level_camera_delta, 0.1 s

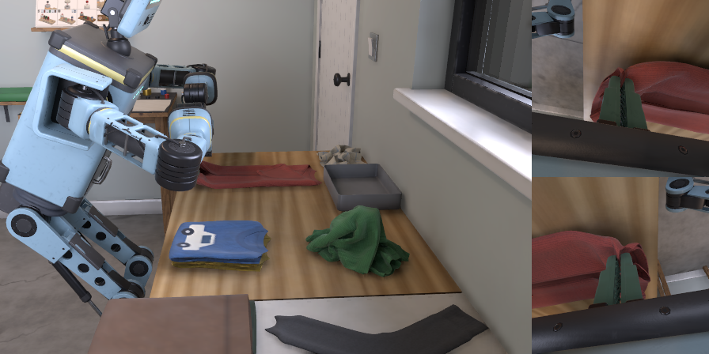R -219 548 1481, -3 93 37, -100 -1 -6, 4. L -228 546 1606, 2 93 -36, 100 0 6, 3. Base. Camera 602, 0 36 93, 100 0 0

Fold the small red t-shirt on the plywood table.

R511478500500500500496 L510477501500500500498
